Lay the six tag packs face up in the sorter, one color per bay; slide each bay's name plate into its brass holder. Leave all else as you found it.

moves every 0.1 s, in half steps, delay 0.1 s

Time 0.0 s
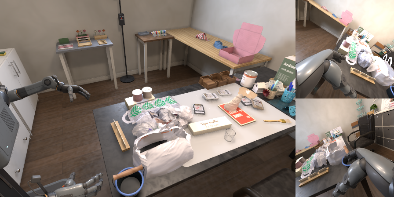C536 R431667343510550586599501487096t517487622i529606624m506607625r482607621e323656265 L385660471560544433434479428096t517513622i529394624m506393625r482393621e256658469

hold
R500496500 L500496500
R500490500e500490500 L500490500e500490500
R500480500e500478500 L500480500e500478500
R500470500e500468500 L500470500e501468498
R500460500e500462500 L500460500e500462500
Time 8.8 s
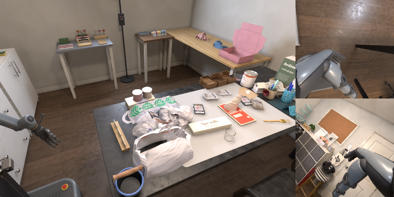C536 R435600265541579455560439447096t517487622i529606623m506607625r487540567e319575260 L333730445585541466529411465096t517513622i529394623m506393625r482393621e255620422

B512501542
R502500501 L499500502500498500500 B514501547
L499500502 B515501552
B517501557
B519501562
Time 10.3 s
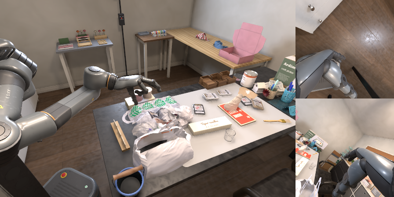C536 R495600406561579497580440504096t517487622i529606623m506607625r487540567e418576325 L296730463584541535545411495096t517513622i529394623m506393625r482393621e257620391

B524502584
B524502582
B524502580
B524502579
B522502576
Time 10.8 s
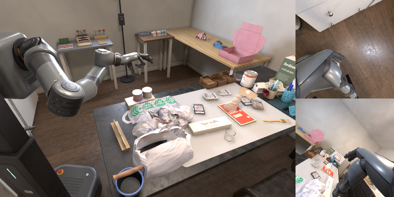C536 R488600463559579514575439527096t517487622i529606623m506607625r487540567e435576359 L280730462571541557545411508096t517513622i529394623m506393625r482393621e263620383

B521502573
B521502569
B520502564
B518502560
B516502556
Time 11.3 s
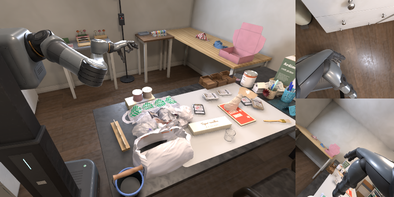C536 R466600514553579530565439546096t517487622i529606623m506607625r487540567e443576400 L266730457553541574541411520096t517513622i529394623m506393625r482393621e271620376

R500498496 B515502550
B513502545
B511501539
R502500499 B510501534
B508501528
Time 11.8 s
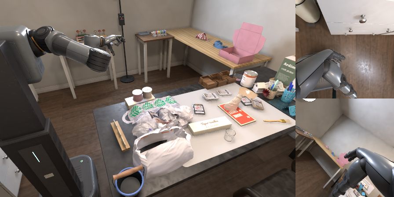C536 R444600544547579539555439557096t517487622i529606623m506607625r487540567e442576428 L258730452538541583536411527096t517513622i529394623m506393625r482393621e278620373

B506501521
B504501515
R501500496 L502500501 B502501510
R501500496500502500500 B501501503
B505501496
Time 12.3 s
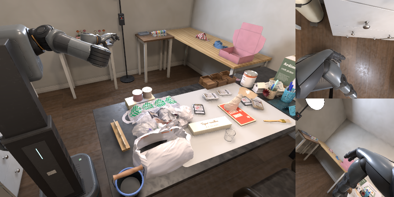C536 R434600555544579542551439561096t517487622i529606623m506607625r487540567e440576438 L255730449532541585534411530096t517513622i529394623m506393625r482393621e280620372

B510501488
B516501478
L497500503500502500500 B522500468
R501500504 L499500504 B529500459
R501500502 B534499450
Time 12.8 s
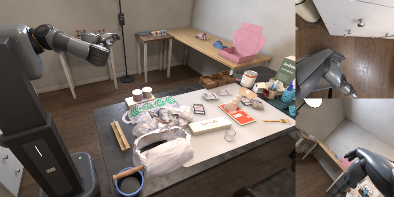C536 R436600556546579540554439559096t517487622i529606623m506607625r487540567e438576440 L253730458536541584536411528096t517513622i529394623m506393625r482393621e275620380

B538498443
R502502500 B543497437
B548497433
L500500502 B553496429
B557495425
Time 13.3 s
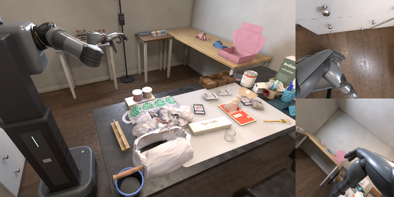C536 R450600555552579531564439548096t517487622i529606623m506607625r487540567e430576440 L252730492551540576540411521096t517513622i529394623m506393625r482393621e260620411

B560494421
R502502502 B562494420
L502500500 B566493419
B568493418
B569493418
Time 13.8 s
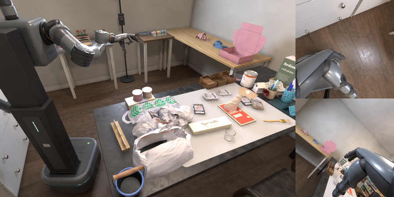C536 R470600546559579515574439528096t517487622i529606623m506607625r487540567e419576442 L262730542570540559544411508096t517513622i529394623m506393625r482393621e247620463

B571493418
B571492417
B570493418
B570493421
B569493423
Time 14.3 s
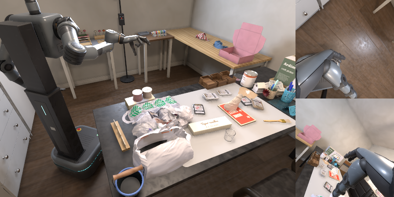C536 R489600532561579495579439502096t517487622i529606623m506607625r487540567e407576449 L292730595585541533545411494096t517513622i529394623m506393625r482393621e251620524

B569493422
B567494425
B564494429
B560494431
B557495435
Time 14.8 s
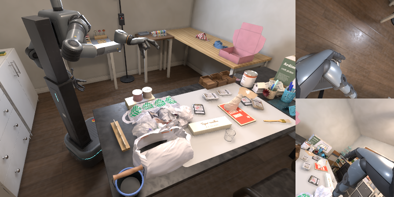C536 R503600515556579477577439479096t517487622i529606623m506607625r487540567e400576460 L333731634591541506541411481096t517513622i529394623m506393625r482393621e273620578

B553496443
R498500499 B550496448
B545497452
B541497458
B536498466
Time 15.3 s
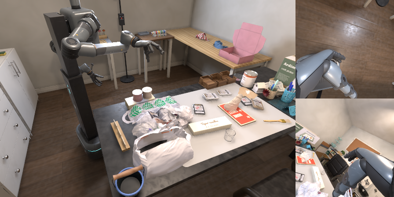C536 R509600497549579464569439460096t517487622i529606623m506607625r487540567e395576469 L373730654590541483535411471096t517513622i529394623m506393625r482393621e302620615

R499498497 L496498498 B531498472
B524499479
B519499486
R497500501 B514499491
R497500501 B508500495
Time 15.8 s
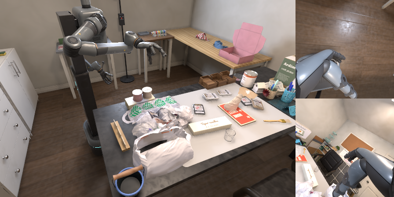C536 R512600488544579458564440452096t517487622i529606623m506607625r487540567e395576475 L396730661587541472531411467096t517513622i529394623m506393625r482393621e320620631

hold
hold
hold
hold
hold
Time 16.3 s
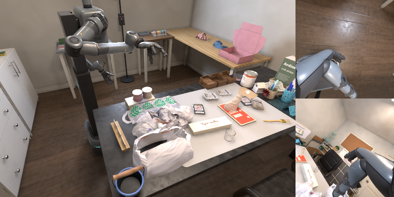C536 R513600488544579458563439452096t517487622i529606623m506607625r487540567e397576476 L398730661587541472531411467096t517513622i529394623m506393625r482393621e322620632

hold
hold
hold
hold
hold
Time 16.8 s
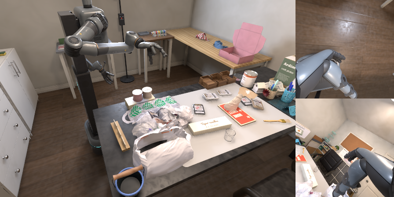C536 R512600488544579458563439451096t517487622i529606623m506607625r487540567e397576476 L399730661587541472531411467096t517513622i529394623m506393625r482393621e322620633

B501500500
B508500498
B518500494
B530500492
B540500493
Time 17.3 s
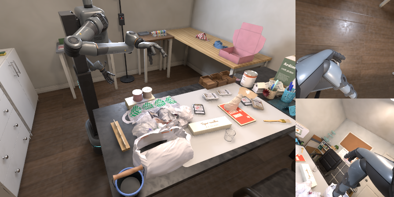C536 R512600486543579457562439450096t517487622i529606623m506607625r487540567e398576477 L403730662586540470530411466096t517513622i529394623m506393625r482393621e326620635

B549500491
B556500486
B561500483
B565500480
B565500479
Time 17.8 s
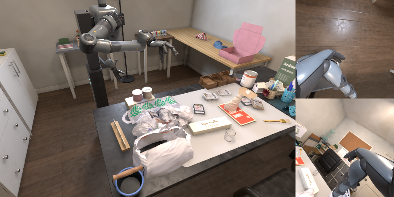C536 R532600492541579455559439447096t517487622i529606623m506607625r487540567e416576488 L432730673585540465528411465096t517513622i529394623m506393625r482393621e354620650

B565499478
B562499479
R497500497 B557500481
R497500497 B550500484
B541500485
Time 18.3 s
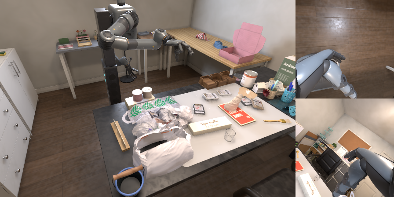C536 R556600496537579452555440443096t517487622i529606623m506607625r487540567e439576501 L469730684581541459526411463096t517513622i529394623m506393625r482393621e390620667

B532500487
B521500492
R494498499 B509500496
B506500499
B513500502
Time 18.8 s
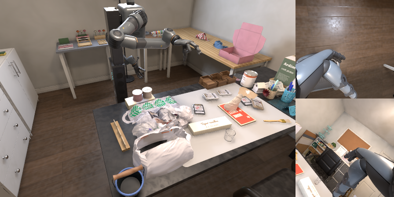C536 R567601497535580450553440441096t517487622i529606623m506607625r487540567e450576506 L487730688580541456524411462096t517513622i529394623m506393625r482393621e406620674

B524500505
B535501509
B545501514
B553501515
B559501515
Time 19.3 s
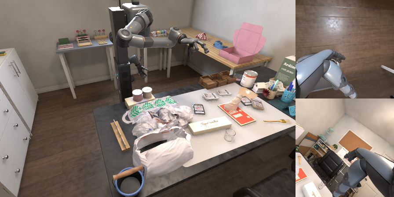C536 R582600504537579452554439442096t517487622i529606623m506607625r487540567e466576511 L498730693581541458525411462096t517513622i529394623m506393625r482393621e418620677

B564501516
B566501517
B567501516
B565501516
B562501515
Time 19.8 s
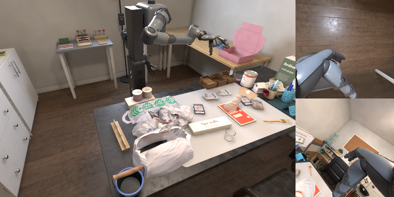C536 R621600523539579454558439445096t517487622i529606623m506607625r487540567e505576523 L526730707583541463527411464096t517513622i529394623m506393625r482393621e447620687

B556501514
B549501512
B541501510
B531501507
B521501504
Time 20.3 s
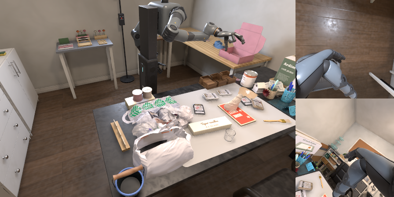C536 R654600542541579456561440448096t517487622i529606623m506607625r487540567e537576535 L549730721585541467529411465096t517513622i529394623m506393625r482393621e471620696

B509501501
hold
hold
hold
hold
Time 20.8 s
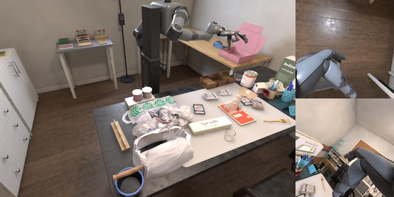C536 R659600545542579456561439449096t517487622i529606623m506607625r487540567e543576538 L552730723586541468529411465096t517513622i529394623m506393625r482393621e475620698

hold
B500500500 E496500
E478499
E450498
E417497
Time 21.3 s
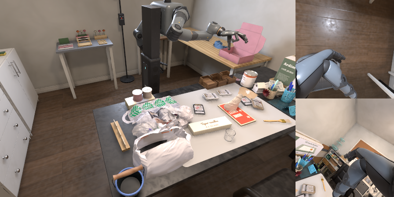C536 R659600545542579456561439449096t517487622i529606623m506607625r487540567e543576538 L553730723586541468529411466096t517513622i529394623m506393625r482393621e475620698

E387496
E365496
E352495
E350495
E359495
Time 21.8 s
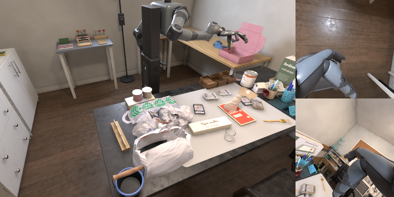C536 R659600545542579456561439449096t517487622i529606623m506607625r487540567e543576538 L553730723586541468529411466096t517513622i529394623m506393625r482393621e475620698

E378496
E407497
E442498
hold
hold
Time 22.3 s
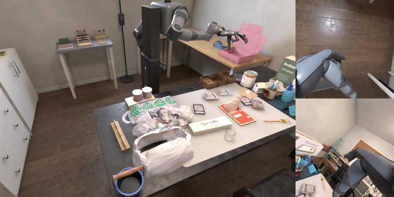C536 R659600545542579456561439449096t517487622i529606623m506607625r487540567e543576538 L553730723586541468529411466096t517513622i529394623m506393625r482393621e475620698

hold
hold
hold
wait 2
Re494534511
Re490578527
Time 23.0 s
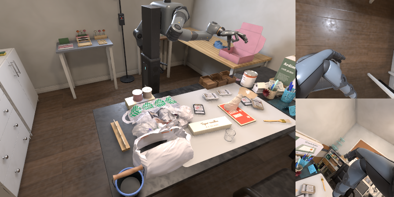C536 R659600545542579456561439449096t517487622i529606623m506607625r487540567e543576538 L553730723586541468529411466096t517513622i529394623m506393625r482393621e475620698

Re492602541
Re498604550
Re502600558
Re506592562
Re511584566
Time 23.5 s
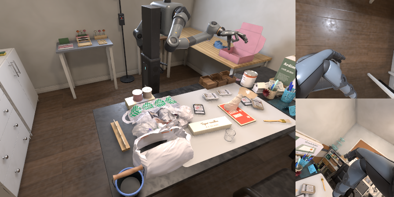C536 R659600545542579456561439449096t517487622i529606623m506607625r487540567e541601549 L553730723586541468529411466096t517513622i529394623m506393625r482393621e475620698

Re516578569
Re516560559
hold
hold
R500504497502502501500
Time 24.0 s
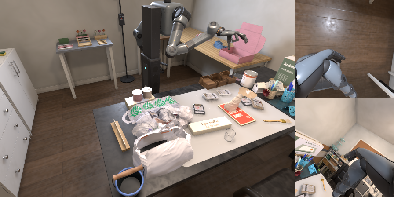C536 R659600545542579456561439449096t517487622i529606623m506607625r487540567e544617563 L553730723586541468529411466096t517513622i529394623m506393625r482393621e475620698

R504522491505506504500t500505501i500496501m500495500
R510546483508514506500
R516578472516522509500t500506502i500496501m500495500
R519602464520528513500t500505501i500496500m500495500
R521612461520530513500t500507502i500495501m500497500r500500499e545526523
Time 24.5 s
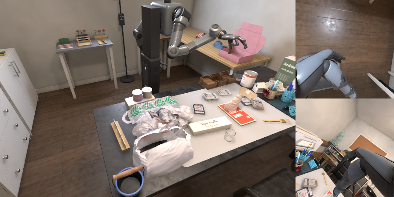C536 R661610541534584458558446439094t517491623i529602625m506602625r487540567e548621566 L553730723586541468529411466096t517513622i529394623m506393625r482393621e475620698

R520612463520532513500t500499500i500498500r500500501e547522520
R514612471523532512500t500503500i500498500m500497500r500501500e548522526
R509612482523532512500t500512502i500494501m500493501r500500498e545524530
R504612498523532509500t500502500i500499500m500498500r500500499e538524536
R498612513524532505500t500496499i500502500m500502500r500499500e531524543
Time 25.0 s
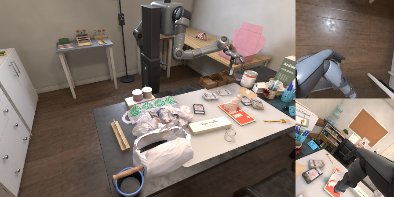C536 R664642533513595471541468415081t517499625i528596625m506597625r487541566e561628573 L553730723586541468529411465096t517513622i529394623m506393625r482393621e475620698

R491614526525532503500e526522546
R487612530525530503500r500500501e522516541
R486606532524530505500e517508520
R489596529522526504500e518504513
R493572520516520502500e515504513
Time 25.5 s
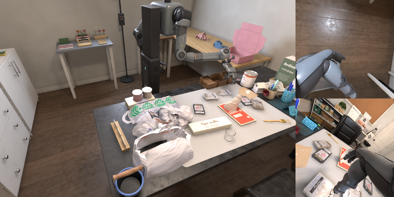C536 R662672541502600491515491402087t517495624i528598625m506599625r487540566e568632583 L553730723586541468529411466096t517513622i529394623m506393625r482393621e475620698

R495544514510512500500
R497518508504506501500
R499504502
hold
hold
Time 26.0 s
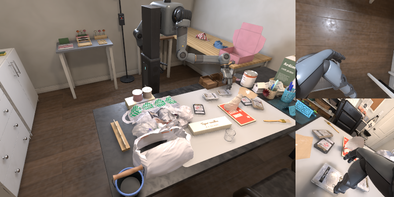C536 R661684544501600500504500400087t517495624i528598625m506599625r487540567e570633585 L553730723586541468529411466096t517513622i529394623m506393625r482393621e475620698

R504524505t500498500i500502500m500502500
R509548512
R511562516
R511564516
R506552509502500501500
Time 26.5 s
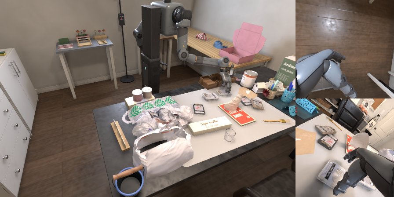C536 R663694547500600500505500400091t517493624i528600625m506600625r487540567e572634587 L553730723586541468529411466096t517513622i529394623m506393625r482393621e475620698

R503536502
R500522500
R500512500
R500504500
hold
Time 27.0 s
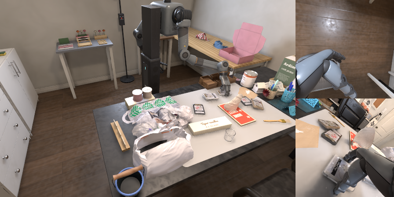C536 R663702548500600501504501400091t517493624i528600625m506600625r487540567e575634588 L553730723586541468529411466096t517513622i529394623m506393625r482393621e475620698

R500500500
hold
Rt500502500i500498500m500498500
Rt500508500i499493500m500492500
Rt500506501i500496500m500499500
Rt500505501i500499500m500498500r500500499
Rt500499500i500500499m500498500r500500501
Rt500501499i500497500m500495500r500500501
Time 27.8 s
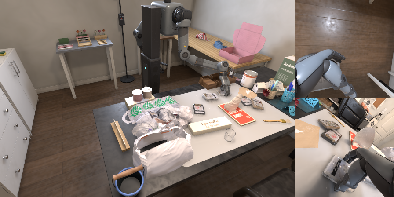C536 R663702548500600501504501400081t517499624i528596625m506597625r487540566e575634588 L553730723586541468529411466096t517513622i529394623m506393625r482393621e475620698

Rt500500499m500495500
Rt500499499i500495500m500496500
Rt500504501i500498500m500498500r500500499
Rt500512502i500495501m500496500r500500497
Rt501519502i500494501m500494500
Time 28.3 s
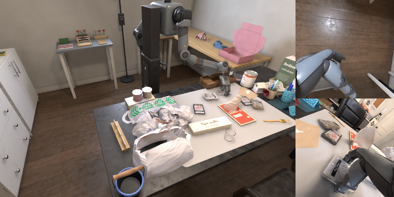C536 R663702548500600501504501400078t517498623i528592625m506592625r487540567e575634588 L553730723586541468529411466096t517513622i529394623m506393625r482393621e475620698

Rr500500497
R500496500i499492500m500492499r500500497
R500478500498498499500r500500497
R502456501498494499500r500500497
R506444502494476495500r500500497
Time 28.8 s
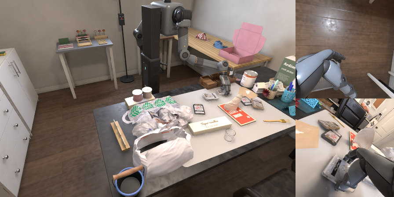C536 R664700548500600500505500400075t517501624i528592625m506592625r487540562e575634588 L553730723586541468529411466096t517513622i529394623m506393625r482393621e475620698

R513438502490458490500e448490466
R515442503488446489500r500501497
R515448506487440490500
R513456512487438490500
R511464518489438492500r500501499
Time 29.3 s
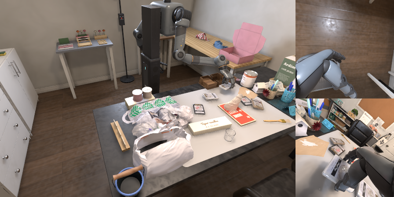C536 R667684548509599492542489410075t517501624i528592625m506592624r487541558e562631580 L553730723586541468529411466096t517513622i529394623m506393625r482393621e475620698

R508476526491436496500e456464442
R505488536492436501500e466458438
R501496546494436505500e478456439
R499500552495436506500e490452436
R498502560496436509500e504446431
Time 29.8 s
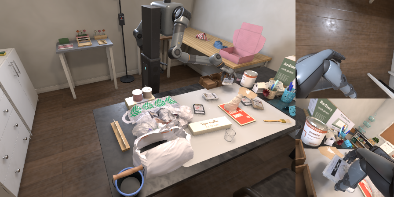C536 R669678556517598491585481451075t517501624i528592625m506592624r487542557e552621565 L553730723586541468529411466096t517513622i529394623m506393625r482393621e475620698

R495504568499438512500e521440428
R492504578501438516500e537432426
R487504585501438518500e557428430
R487506585501442518500e571428438
R487506578503450517500
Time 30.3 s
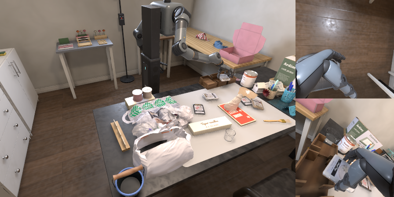C536 R667679577510599497599491508075t517501625i528592625m506592624r487542557e558605547 L553730723586541468529411465096t517513622i529394623m506393625r482393621e475620698

R491502556503462512500
R495500534501476508500
R498500516501490506500
hold
hold
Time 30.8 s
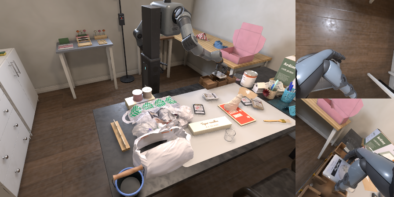C536 R664680590500600499593500537075t517501625i528592625m506592624r487542557e572594539 L553730723586541468529411466096t517513622i529394623m506393625r482393621e475620698

hold
hold
R503498500
hold
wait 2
R499508502504498498500
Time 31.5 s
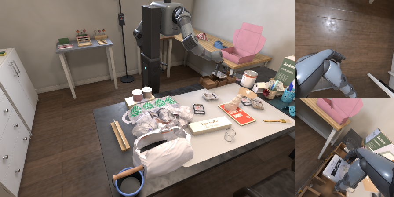C536 R665680590500600499593500537075t517501624i528592625m506592624r487542557e573593539 L553730723586541468529411466096t517513622i529394623m506393625r482393621e475620698

R495518504
R496524502504500498500
R499526502
R500536500500500500500
R500548500
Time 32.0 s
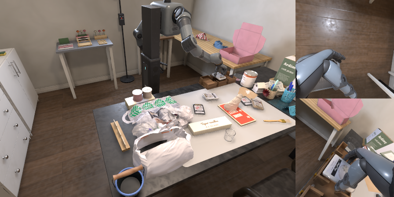C536 R664685591501600502593498537075t517501624i528592625m506592624r487542557e571597541 L553730723586541468529411466096t517513622i529394623m506393625r482393621e475620698

R500554500
R499550502
R499536502
R499518502
R500508500
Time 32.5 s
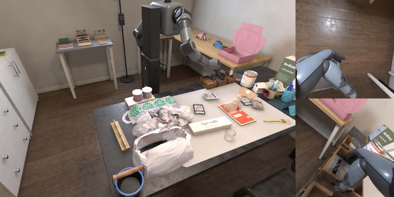C536 R664697591501600502593498537075t517501624i528592625m506592624r487542557e572605546 L553730723586541468529411466096t517513622i529394623m506393625r482393621e475620698

R500510500
R500508500
R500504500
hold
hold
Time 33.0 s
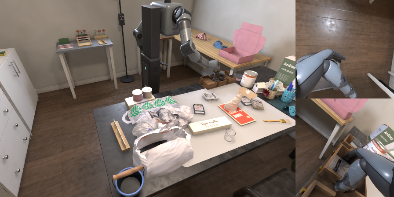C536 R664700591501600502593498537075t517501624i528592625m506592624r487542557e572607547 L553730723586541468529411466096t517513622i529394623m506393625r482393621e475620698

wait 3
R498502499
hold
hold
Rt500511501i500494501m500494500r500501499
Rt500504500i500498500m500498500r500500499
Rt500499500i500501500m500501500r500499500
Rt500499500i500501500m500501500r500499501
Rt500498501i500502500m500502500r500500501
Ri500502500m500502500
Rt500499500m500502500
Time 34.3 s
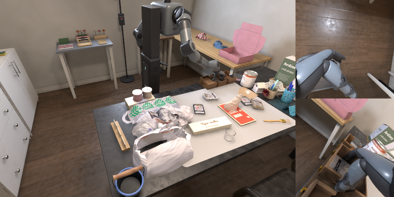C536 R664700591501600502593498537080t517497625i528594625m506594624r487542557e572607547 L553730723586541468529411466096t517513622i529394623m506393625r482393621e475620698

Ri500503500m500504500r500499503
Rt500499499i500503500r500499504
Rr500499505
R499494502t500498499r500499505
R499474502r500499505
